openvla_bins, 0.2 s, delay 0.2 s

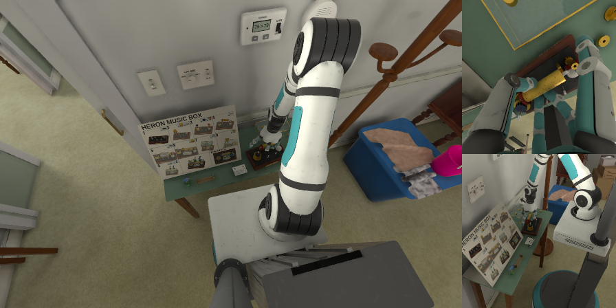R 198 -49 973, 0 47 88, 39 81 -43, 19, tips 0 -19 146, 91 -30 145, 10 14 145, -10 14 146, -89 -29 145. Camera 915, 0 -47 -88

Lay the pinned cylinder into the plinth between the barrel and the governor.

127 129 128 128 128 128 8 128 128 128 128 128 128 128 128 128 128 128 128 128 128 128
